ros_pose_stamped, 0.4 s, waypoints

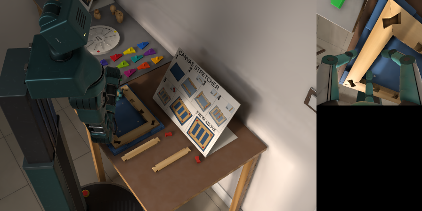R 103 400 31, 0 2 -100, 49 -87 -2, 69, tips 0 -42 153, 37 22 152, -37 22 153. Base. Camera 244 -859 1457, 5 64 -76, 100 -8 0
pose: {position: {x: 0.1033, y: 0.4001, z: 0.0305}, orientation: {x: -0.967, y: -0.255, z: -0.002, w: 0.009}}
gripper: {position: 0.0693}
thumb: {thumb_x: 0.0000, thumb_y: -0.0425, thumb_z: 0.1528}
index: {index_x: 0.0372, index_y: 0.0215, index_z: 0.1524}
middle: {middle_x: -0.0375, middle_y: 0.0216, middle_z: 0.1528}
base: {forward: 0.0000, left: 0.0000, turn_left: 0.000}

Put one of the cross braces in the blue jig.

pose: {position: {x: 0.1032, y: 0.4006, z: 0.1326}, orientation: {x: -0.967, y: -0.255, z: -0.002, w: 0.009}}
gripper: {position: 0.0677}
thumb: {thumb_x: 0.0000, thumb_y: -0.0426, thumb_z: 0.1528}
index: {index_x: 0.0362, index_y: 0.0215, index_z: 0.1524}
middle: {middle_x: -0.0363, middle_y: 0.0215, middle_z: 0.1527}
